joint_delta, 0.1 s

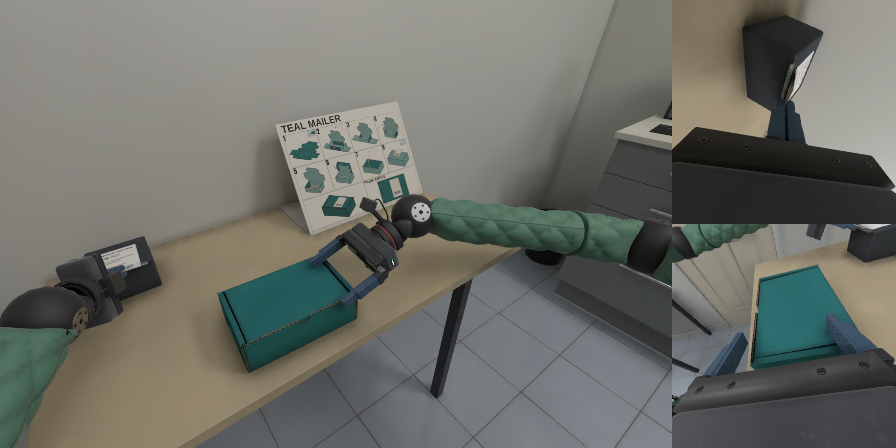R joints 72 35 -72 99 119 -41 133, 797 85 81, 1 93 -36, 100 0 3, 110. L joints 69 57 -64 86 66 -31 -68, 1028 427 88, 87 -31 -39, 41 2 91, 1. Torso joints 467. Base. Camera 385 313 504, 73 -43 -54, -52 -85 -2

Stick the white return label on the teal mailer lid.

R502498496495503494510500 L499500498499505497498499 T499 B500500500
